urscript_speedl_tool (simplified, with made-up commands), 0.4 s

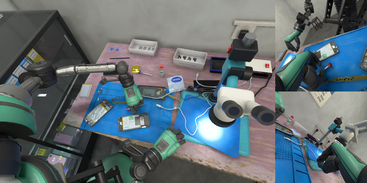R 61 645 171, 49 79 37, 56 -61 56, 0, tips 13 40 123, 21 48 125, 4 50 125, -12 51 122, -28 53 109. L -124 677 328, 1 100 2, -29 -1 96, 5, tips 17 -32 106, 18 -62 108, 6 -43 74, -10 -40 66, -21 -39 60. Camera 694, -13 84 52, 99 15 0

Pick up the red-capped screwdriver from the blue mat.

right: speedl(in_tool([0.000, 0.000, 0.000, 0.00, 0.00, 0.00]), a=5)
right: rq_move(254)
right: set_thumb([0.000, 0.000, 0.000])
right: set_index([0.000, 0.000, 0.000])
right: set_middle([0.000, 0.000, 0.000])
right: set_ring([0.000, 0.000, 0.000])
right: set_little([0.000, 0.000, 0.000])
left: speedl(in_tool([-0.002, -0.002, 0.008, 0.00, 0.00, 0.00]), a=5)
left: rq_move(241)
left: set_thumb([0.000, 0.000, 0.000])
left: set_index([0.000, 0.000, 0.000])
left: set_middle([0.000, 0.000, 0.000])
left: set_ring([0.000, 0.000, 0.000])
left: set_little([0.000, 0.000, 0.000])
